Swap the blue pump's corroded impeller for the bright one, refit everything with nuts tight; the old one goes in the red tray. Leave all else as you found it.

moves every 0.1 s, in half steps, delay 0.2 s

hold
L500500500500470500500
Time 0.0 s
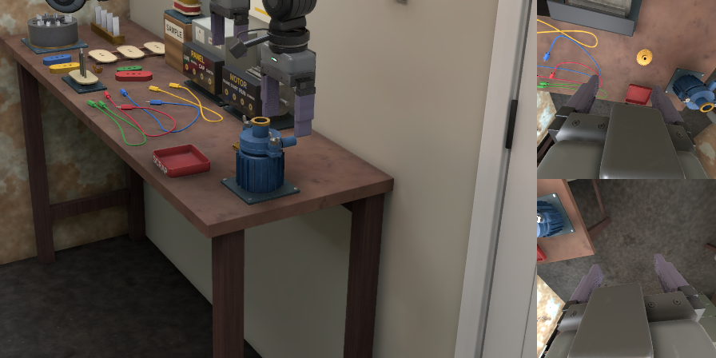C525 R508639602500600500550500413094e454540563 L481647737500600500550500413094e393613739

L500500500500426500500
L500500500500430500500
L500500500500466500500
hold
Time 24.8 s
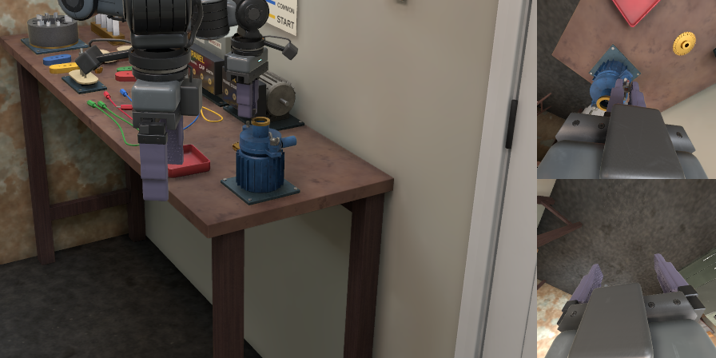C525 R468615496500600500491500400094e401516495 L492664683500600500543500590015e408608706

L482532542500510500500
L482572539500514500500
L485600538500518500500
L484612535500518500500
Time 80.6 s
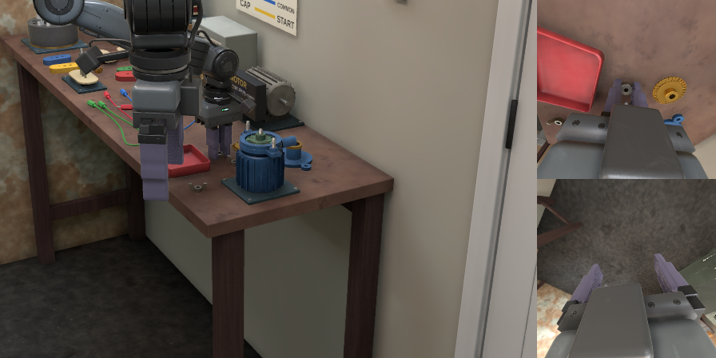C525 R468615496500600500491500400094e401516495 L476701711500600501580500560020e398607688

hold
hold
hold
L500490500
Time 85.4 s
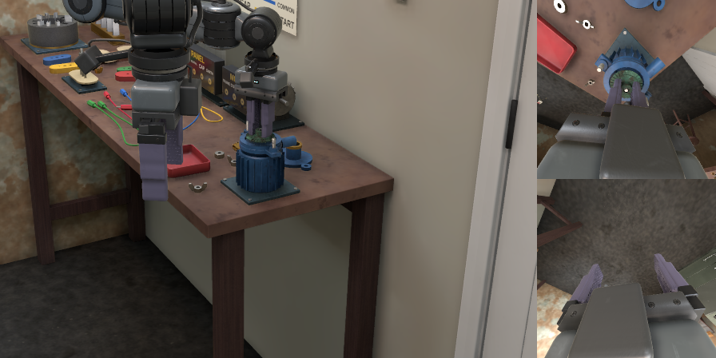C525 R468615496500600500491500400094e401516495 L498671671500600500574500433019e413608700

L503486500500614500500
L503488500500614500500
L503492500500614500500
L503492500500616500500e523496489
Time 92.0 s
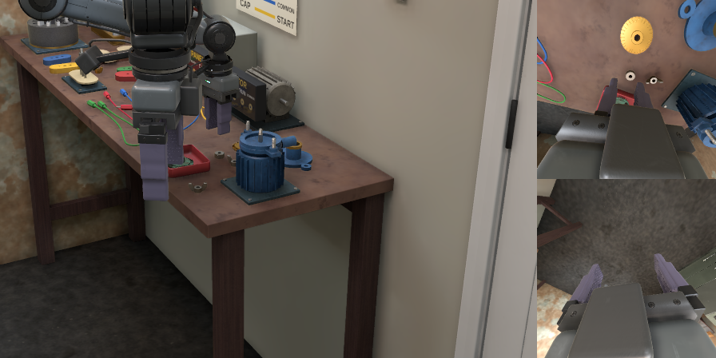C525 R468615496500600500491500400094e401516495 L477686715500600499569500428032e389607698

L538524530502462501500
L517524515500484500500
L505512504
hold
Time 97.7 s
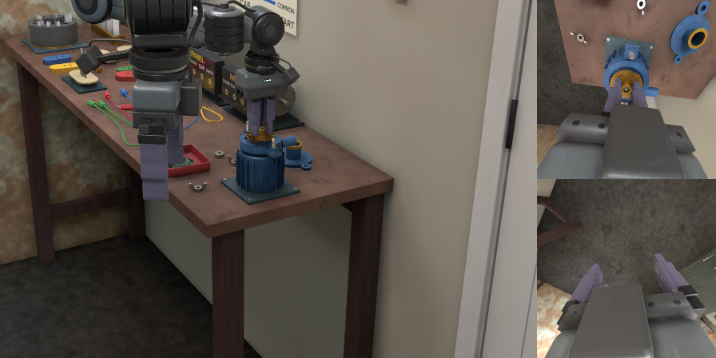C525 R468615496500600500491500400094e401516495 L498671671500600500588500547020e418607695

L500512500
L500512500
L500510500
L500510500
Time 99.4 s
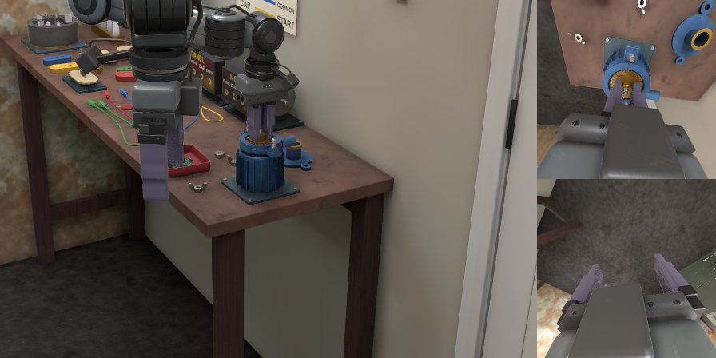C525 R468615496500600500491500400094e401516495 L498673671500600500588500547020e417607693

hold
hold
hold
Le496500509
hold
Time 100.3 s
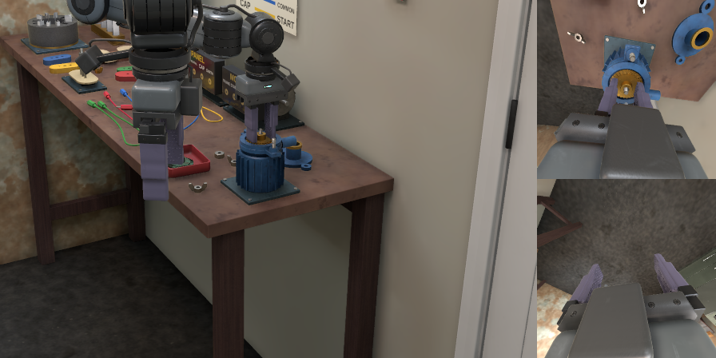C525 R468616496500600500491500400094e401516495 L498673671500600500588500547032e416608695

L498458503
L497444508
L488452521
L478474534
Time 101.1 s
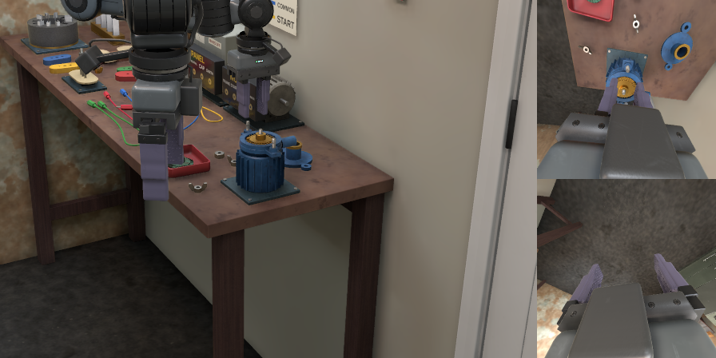C525 R468615496500600500491500400094e401516495 L493665682500600500588500547032e407608705

L447566590
L451568585501498498500
L453570582e463494466
L462566566
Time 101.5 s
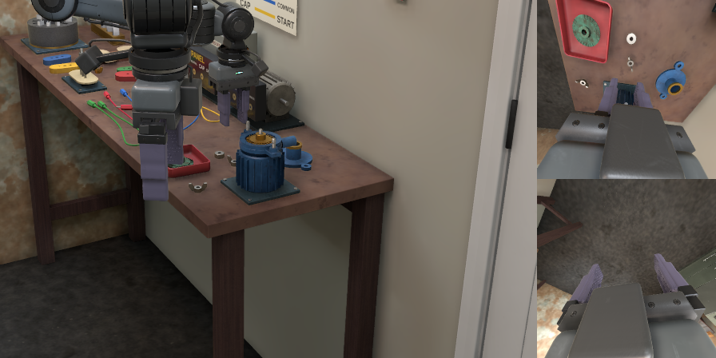C525 R468615496500600500491500400094e401516495 L481679701500600500588500548032e394608698

L479558539
L492544514
hold
hold
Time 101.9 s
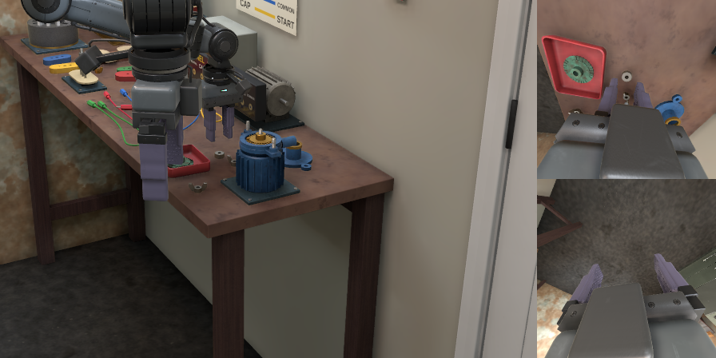C525 R468615496500600500491500400094e401516495 L476692711500600500588500548032e392607693

L502500501
hold
hold
L502520497
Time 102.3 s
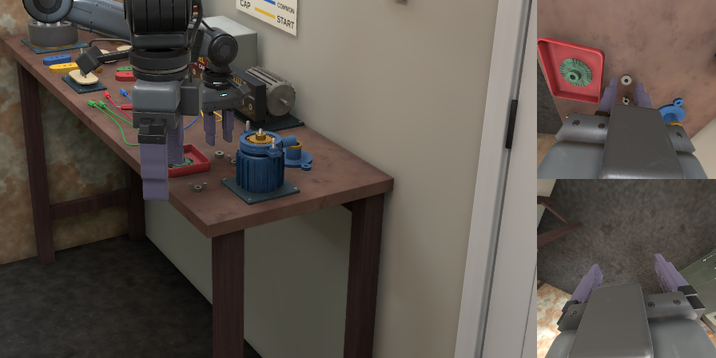C525 R468615496500600500491500400094e401516495 L476692711500600500588500548032e392607693

L502540497499500502500
L502540497
L501528498
L498514499
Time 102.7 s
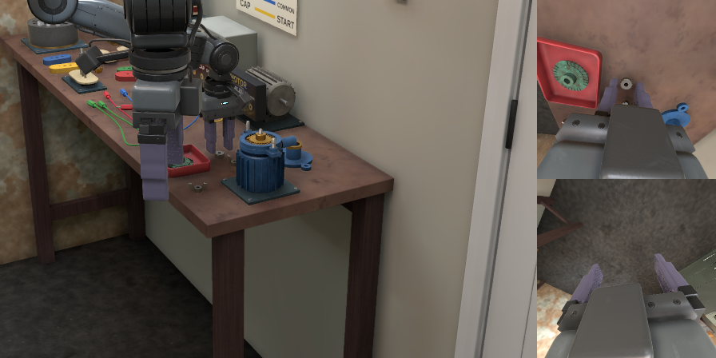C525 R468615496500600500491500400094e401516495 L476698710500600500588500548032e395607692

hold
hold
hold
L500500500500500500468
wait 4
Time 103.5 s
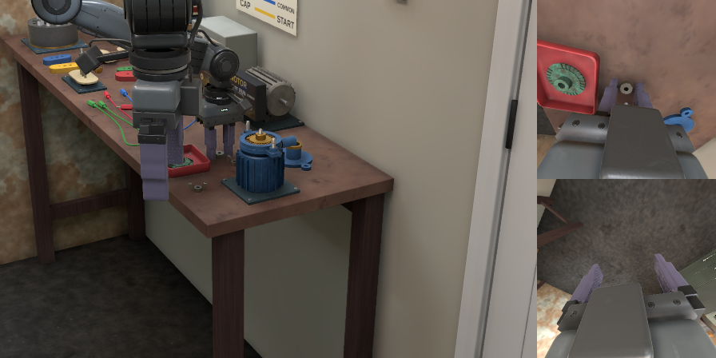C525 R468615496500600500491500400094e401516495 L476701710500600500588500548032e397608692

hold
hold
hold
L501486498
L501460498500498500500
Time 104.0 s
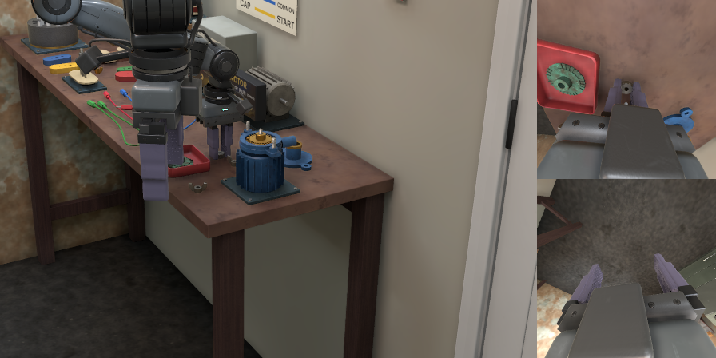C525 R468615496500600500491500400094e401516495 L476701710500600500588500548020e397608692

L508434489502486501500
L519414470502468501500
L530406452500454500500
L533406445500448500500
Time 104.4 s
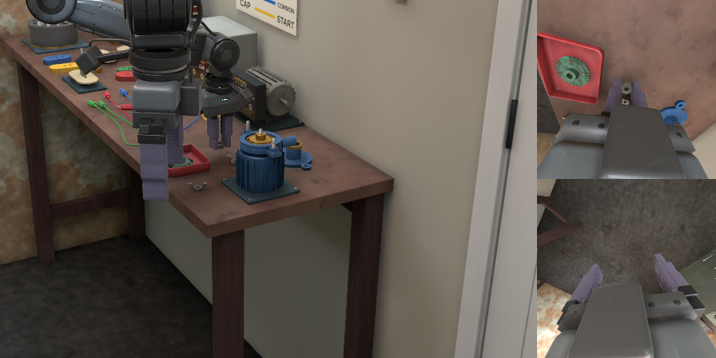C525 R468616496500600500491500400094e401516495 L477690708500600500584500555020e394607694

L536410440500444500500
L538416434500442500500e557502571
L542432424499440502500e576498552
L549452415499440502500e589496520
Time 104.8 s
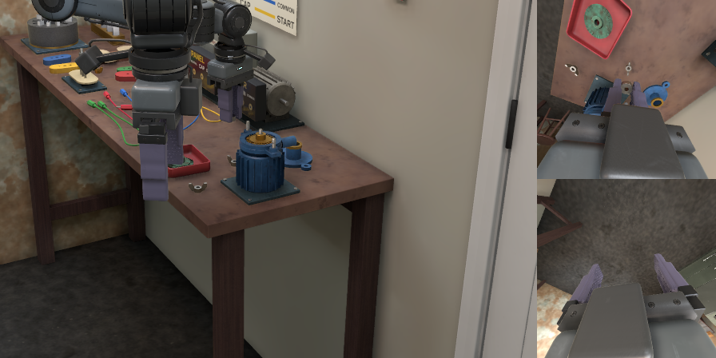C525 R468615496500600500491500400094e401516495 L485669695500600500555499584020e401608708

L553474413500444500500
L546496422500452500500
L534516443500466500500
L519532467500482500500
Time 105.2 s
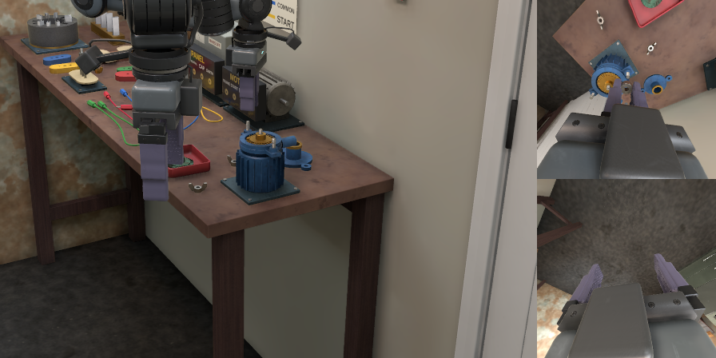C525 R468615496500600500491500400094e401516495 L494660679500600501519500598020e416607710

L507532487500492500500
L500518497
L500506500
hold
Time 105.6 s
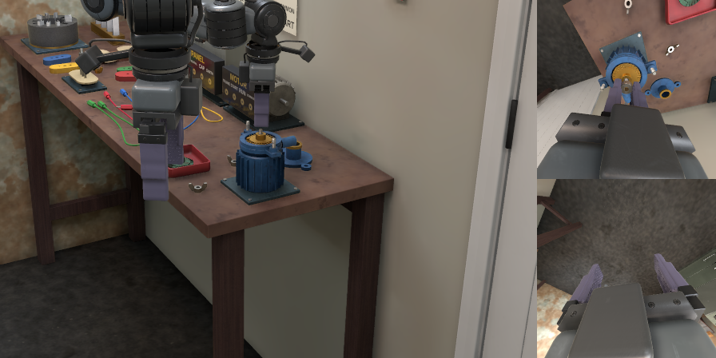C525 R468615496500600500491500400094e401516495 L499666671499600500501500600020e421607698

L500502500
hold
hold
hold
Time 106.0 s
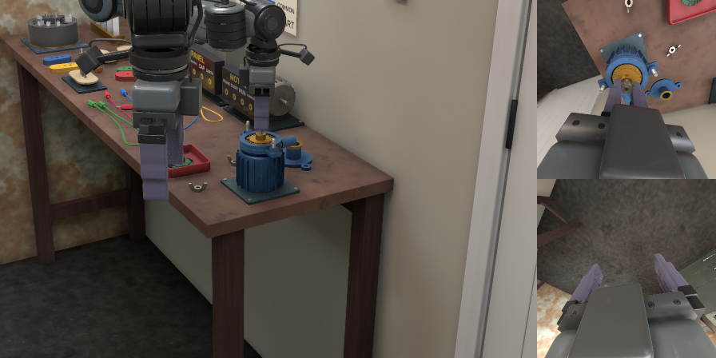C525 R468615496500600500491500400094e401516495 L499667671499600500501500600020e421607698

hold
L497500500498500499500
L497502500
L497506500
L500506500
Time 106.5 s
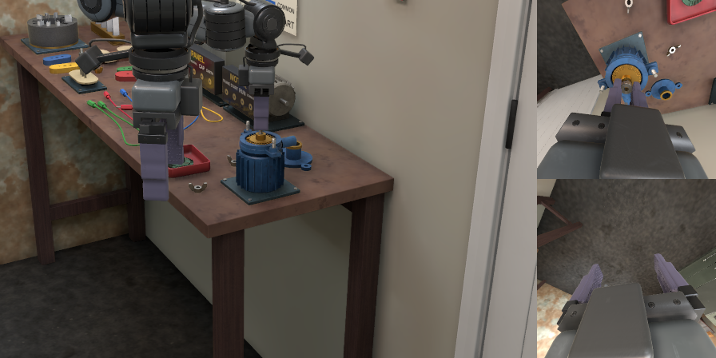C525 R468615496500600500491500400094e401516495 L498667671500600500501500600020e420607698

L502506501
L500508500
L500508500
L498506499
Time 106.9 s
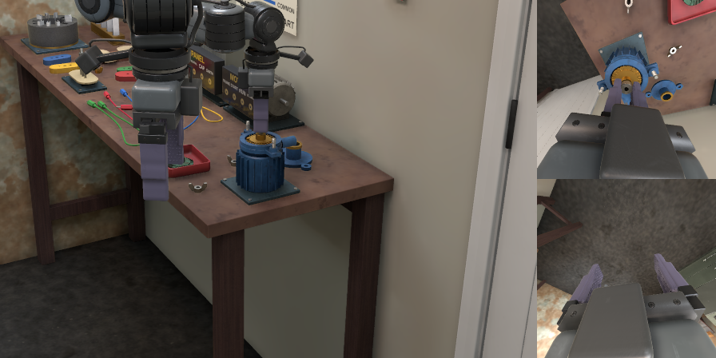C525 R468615496500600500491500400094e401516495 L499669671500600500501500600020e419607696

hold
hold
L498502499500548500500
L498502499500596500500
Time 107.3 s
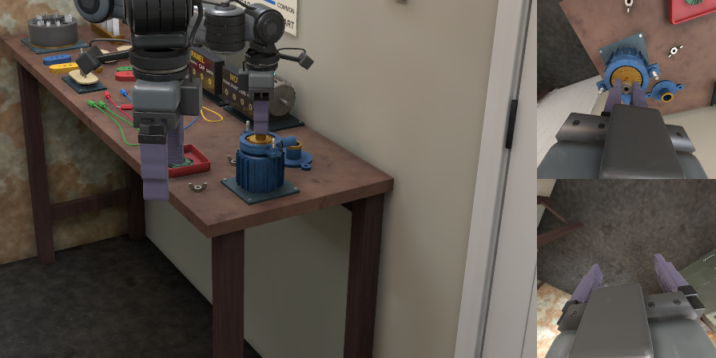C525 R468615496500600500491500400094e401516495 L499669671500600500501500600020e419607695

L498502499500612500500
L500502500500614500500
L500502500500614500500
L500502500500614500500
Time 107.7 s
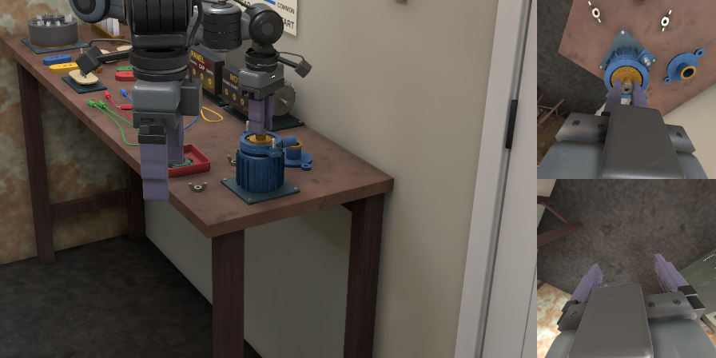C525 R468616496500600500491500400094e401516495 L498669671500600500564500577020e416608697

L500502500500614500500
L500502500500612500500
L500502500500612500500
L500502500500614500500
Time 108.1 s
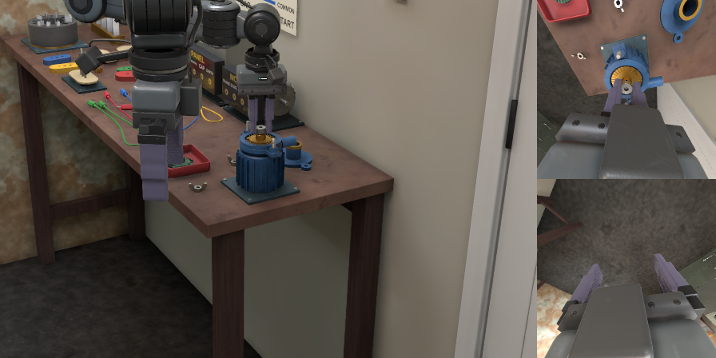C525 R468616496500600500491500400094e401516495 L498669671500600500600500491020e413608699

L500502500500614500500
L500502500500614500500
L500502500500614500500
L500502500500614500500
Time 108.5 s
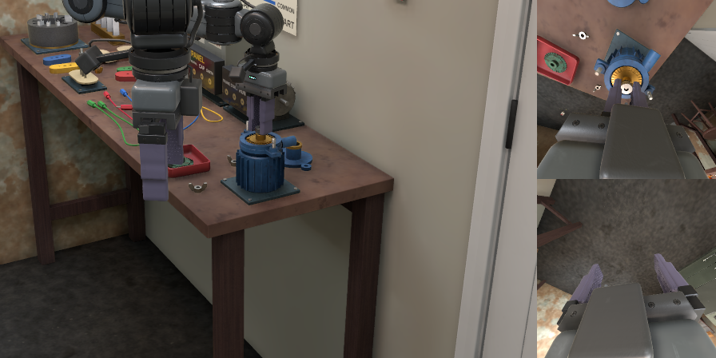C525 R468616496500600500491500400094e401516495 L498669671500600500566500425020e413608700

L500502500500614500500
L501502498500612500500
L501502498500612500500e524498498
L501502498500612500500
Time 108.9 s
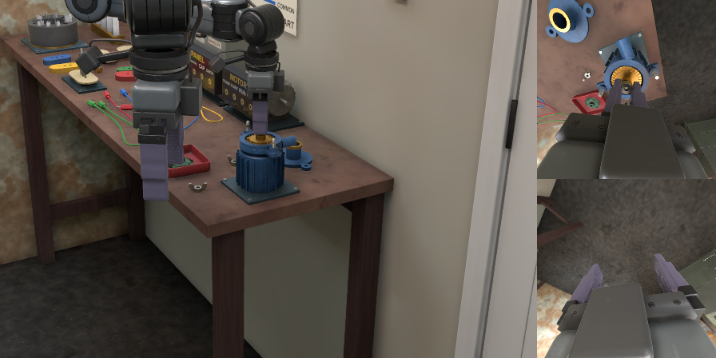C525 R468616496500600500491500400094e401516495 L498669671500600500486500401020e414608699

L501502498500614500500
L501502498500614500500
L501502498500614500500
L501502498500614500500
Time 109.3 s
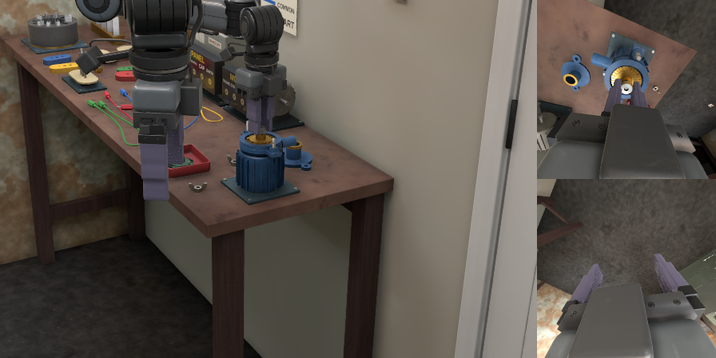C525 R468615496500600500491500400094e401516495 L498669671500600500411500455020e420607699

L501502498500612500500e516496505
L501502498500612500500e503498502
L500502497500614500500e502500501
L500502497500606500510e504498501
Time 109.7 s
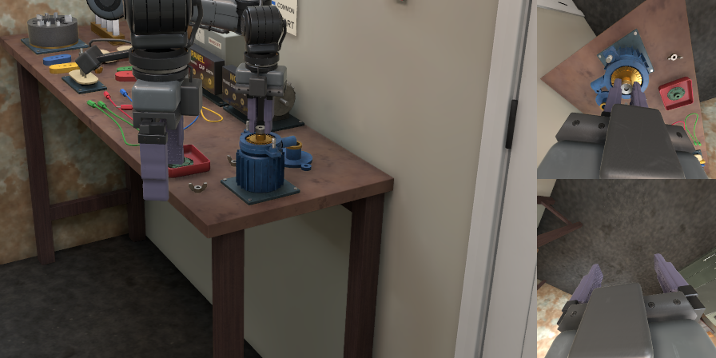C525 R468616496500600500491500400094e401516495 L498669671500600500404500528020e424607700

L498502499500566500500
hold
hold
hold
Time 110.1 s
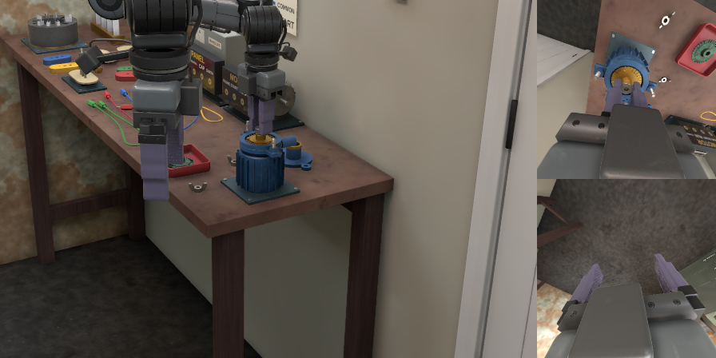C525 R468615496500600500491500400094e401516495 L499669671500600500438500579020e425606700

L502500501500500500500
L503498500500492500500
L501498498500452500500
L498500499500410500500
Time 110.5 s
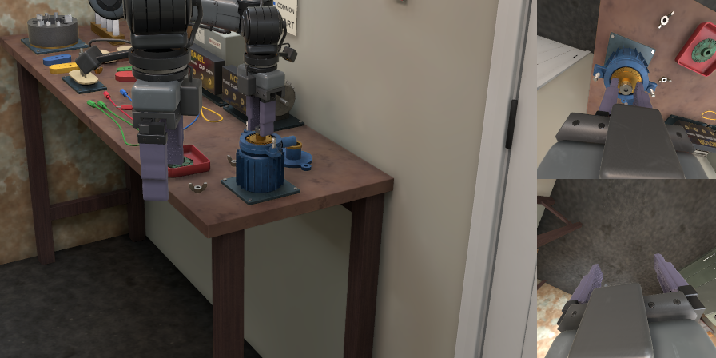C525 R468615496500600500491500400094e401516495 L498670671500600500438500578030e425606701

L497502500500392500500
L500500500500390500500
L500500500500388500500
L500500500500388500500
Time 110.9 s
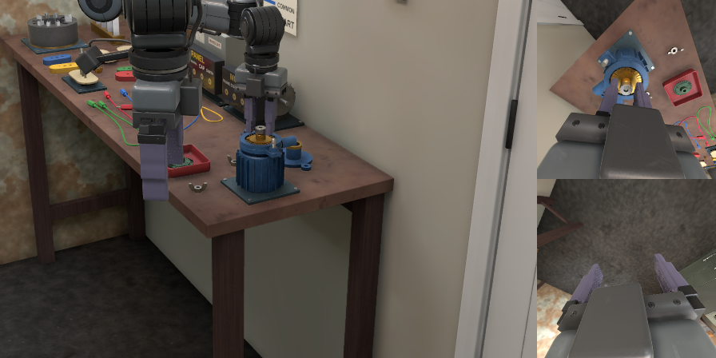C525 R468615496500600500491500400094e401516495 L498670671500600500402500522030e420607699

L502500501500390500500
L500500500500390500500
L500500500501390498500
L500500500500390500500
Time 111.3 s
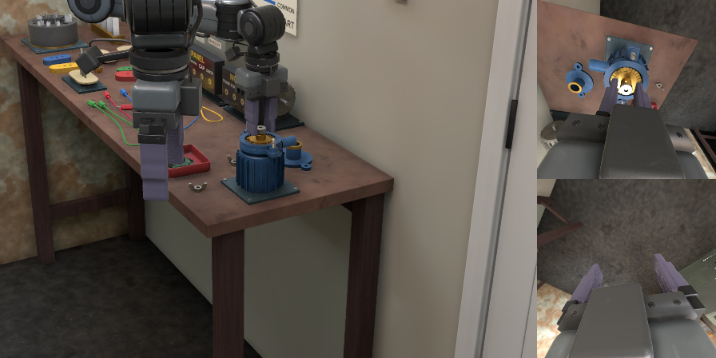C525 R468615496500600500491500400094e401516495 L498670671500600499420499440030e415608699

L500500503500388500500
L500500500500388500500
L500500500502390501500
L500500500500390500500
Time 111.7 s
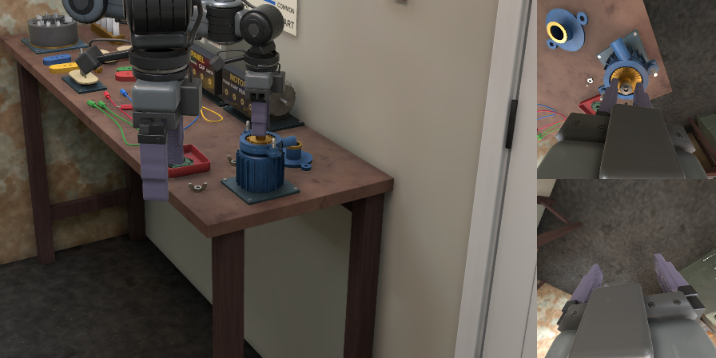C525 R468615496500600500491500400094e401516495 L498670671500600500494500400030e413608699

L502500501500390500500
L500500500500388500500
L501498498500388500500
L500500500500390500500
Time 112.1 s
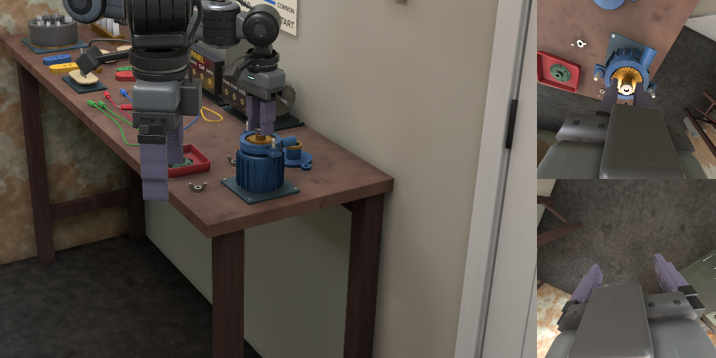C525 R468615496500600500491500400094e401516495 L498670671500600499571500430030e413608699

L500500500502390501500
L500500500502388501500
L500500500500388500500
L500500500500390500500
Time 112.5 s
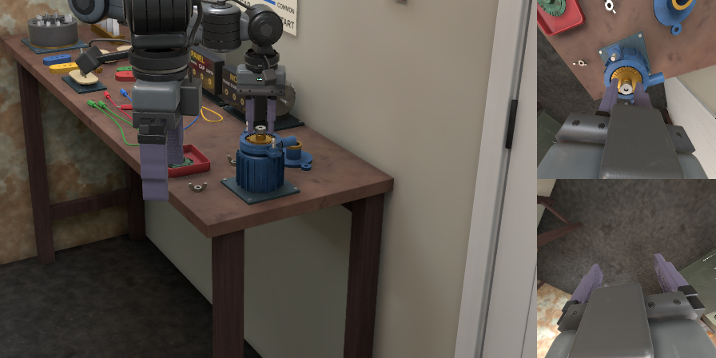C525 R468615496500600500491500400094e401516495 L498669671500600500598500520030e417608697

L500500500500390500500
L500500500502390501500
L500500500502388501500e514496491
L500500500500396500500e502498497
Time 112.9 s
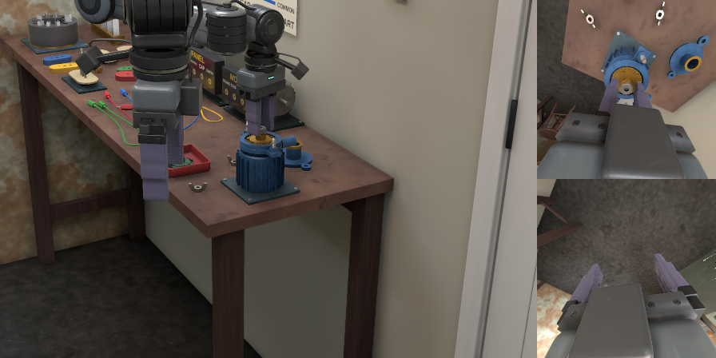C525 R468615496500600500491500400094e401516495 L498670671500600499558500581030e420607693

L499502502500436500500
hold
hold
hold
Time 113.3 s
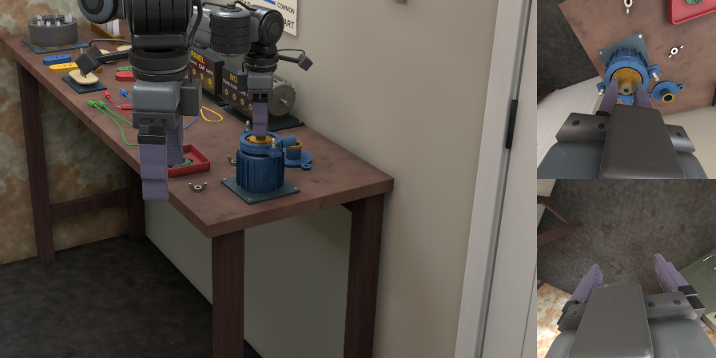C525 R468615496500600500491500400094e401516495 L498670671500600499501501600030e422606691

L499500502500500500470
hold
L500500500
hold
hold
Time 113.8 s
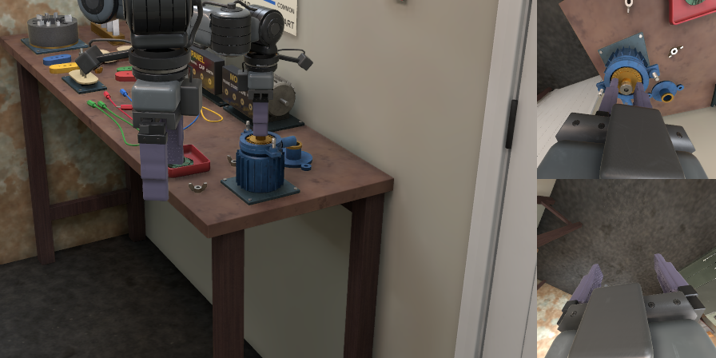C525 R468615496500600500491500400094e401516495 L498670671500600500501500600030e422606691

hold
L500500500500508500500
L500500500500548500500
L500500500500590500500
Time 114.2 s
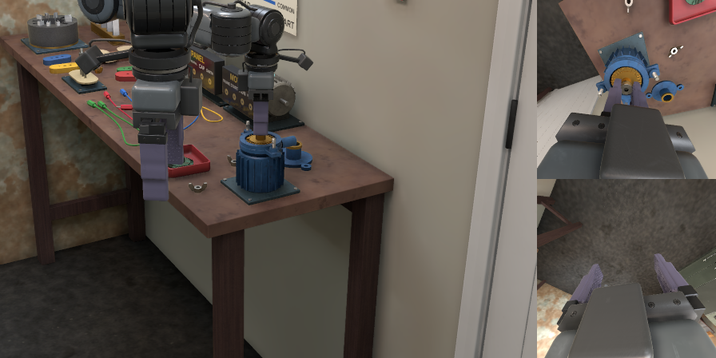C525 R468615496500600500491500400094e401516495 L498670671500600500504500600020e422606691

L500500500500608500500
L500500500500612500500
L500500500500614500500
L500500500500614500500
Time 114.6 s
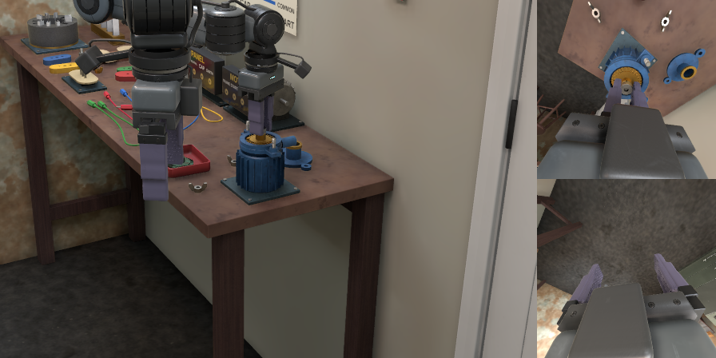C525 R468616496500600500491500400094e401516495 L498670671500600500572500570020e418607696

L500500500500612500500
L500500500500612500500
L500500500500612500500
L500500500500610500500
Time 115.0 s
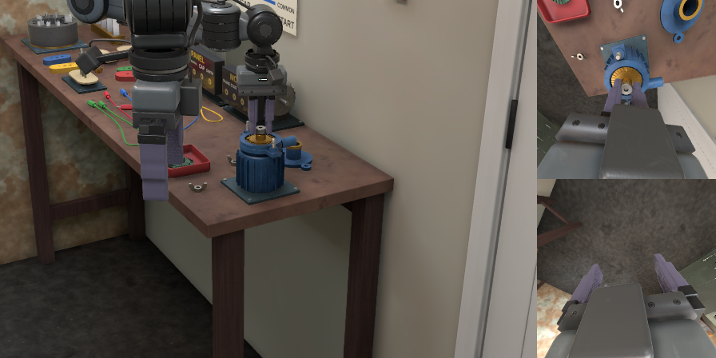C525 R468615496500600500491500400094e401516495 L498670671500600500599500490020e414608698

L500500500500610500500
L500500500500612500500
L500500500500612500500
L500500500498610499500
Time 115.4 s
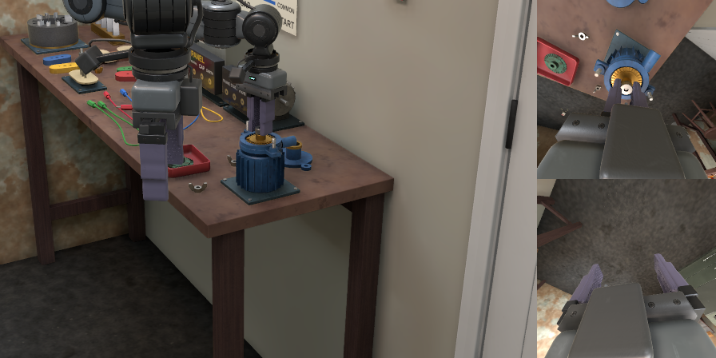C525 R468615496500600500491500400094e401516495 L498670671500600500566500425020e413608699

L501500498498610499500
L501500498500612500500
L501500498498612499500
L501500498498612499500
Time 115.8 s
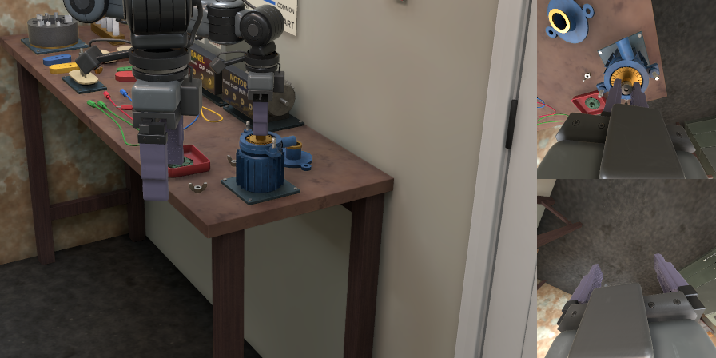C525 R468616496500600500491500400094e401516495 L498670671500600500475500403020e413608700

L501500498500610500500e521496498
L501500498500610500500
L501500498500612500500
L501500498500612500500
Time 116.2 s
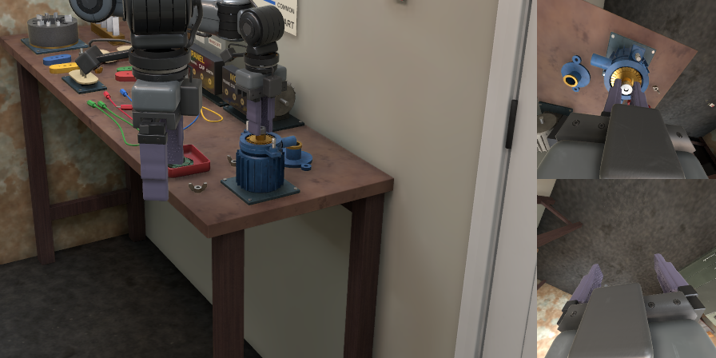C525 R468615496500600500491500400094e401516495 L498670671500600500410500456020e417608700

L501500498500610500500
L501500498500610500500
L501500498500612500500e523496502
L500500500500604500510e510498500
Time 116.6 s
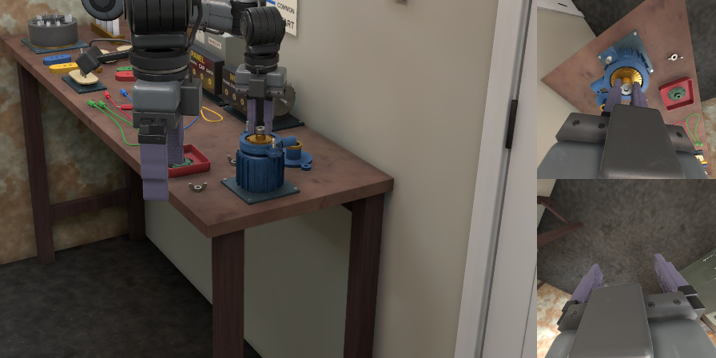C525 R468615496500600500491500400094e401516495 L498670671500600500408500539020e423607700

L500500500500564500500
hold
hold
hold
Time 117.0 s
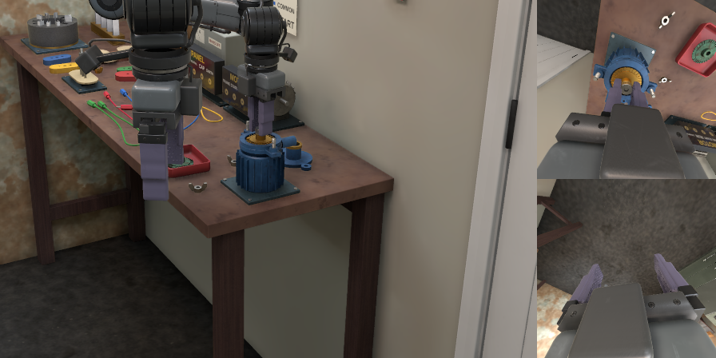C525 R468615496500600500491500400094e401516495 L498670671500600500439500579020e425606701

hold
L500500500500492500500
L501500498500452500500
L498500499500410500500
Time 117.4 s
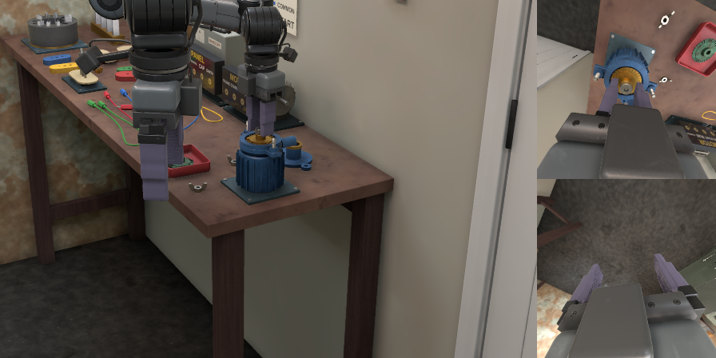C525 R468615496500600500491500400094e401516495 L498670671500600500438500578030e425606701

L498500499500392500500
L500500500500388500500
L500500500500388500500
L500500500500390500500
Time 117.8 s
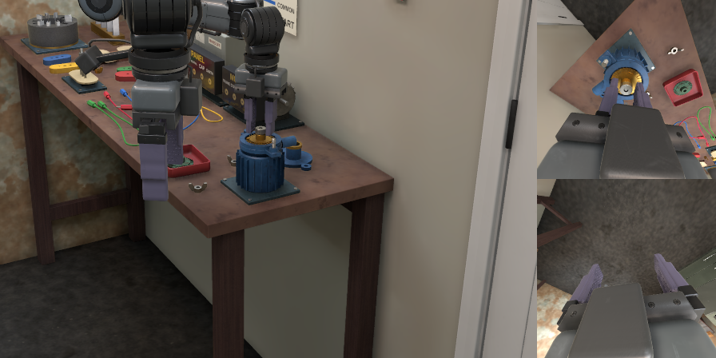C525 R468615496500600500491500400094e401516495 L498670671500600500402500522030e420607699

L500500500500390500500
L500500500500390500500
L499500502500388500500
L502500501500388500500
